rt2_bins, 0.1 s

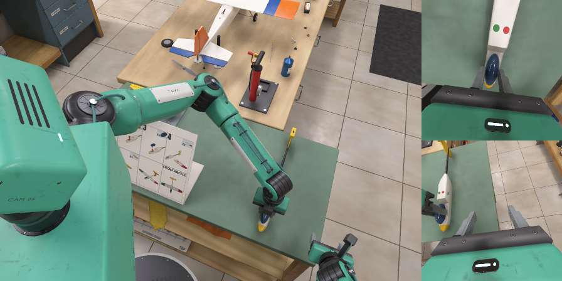R 691 3 117, 39 59 -71, 83 -55 -1, 75. L 553 162 45, 0 0 -100, 83 -56 0, 30. Base. Camera 275 -209 1065, 11 57 -81, 98 -19 0

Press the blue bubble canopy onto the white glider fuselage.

0 128 128 128 128 128 128 80 128 128 127 128 128 128 209 128 128 128
